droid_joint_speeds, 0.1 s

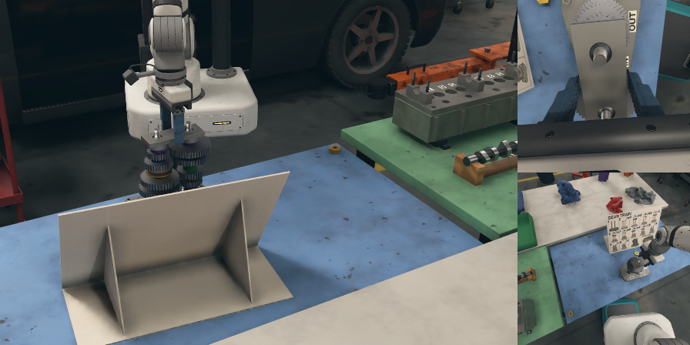R joints 5 12 127 0 42 -114, 451 -37 214, 0 0 -100, -95 -32 0, 55. Torso joints 493. Base. Camera 1887 -135 902, -86 18 -48, 19 98 2

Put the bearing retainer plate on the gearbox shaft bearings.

[0.00, 0.00, 0.00, 0.00, 0.00, 0.00, 0.46, 0.000, 0.000, 0.000, 0.00]
